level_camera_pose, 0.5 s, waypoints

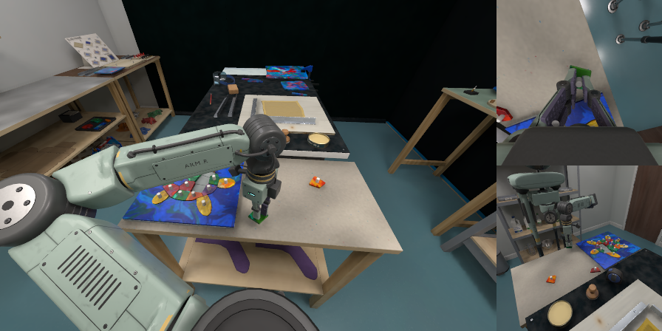R 29 434 290, 0 100 0, -51 0 -86, 10. Base. Camera 495, 0 67 74, 100 0 0
R507608323500600500449500414010 B500500500

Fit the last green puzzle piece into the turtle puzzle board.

R467605347500600500492500400007
